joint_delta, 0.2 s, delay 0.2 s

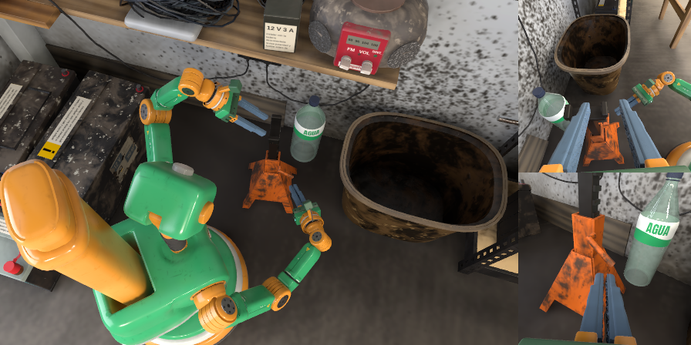R joints 41 3 -25 67 -102 67 -64, 454 97 202, 15 92 -36, 99 -16 1, 3. L joints -36 114 93 95 -64 88 9, 381 197 504, 64 -43 -64, -55 -83 0, 42. Torso joints 47. Camera 100 -327 1385, 21 40 -89, 89 -45 1

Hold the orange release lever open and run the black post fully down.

R504501499507498502511503 L510511494483504505496500 T487
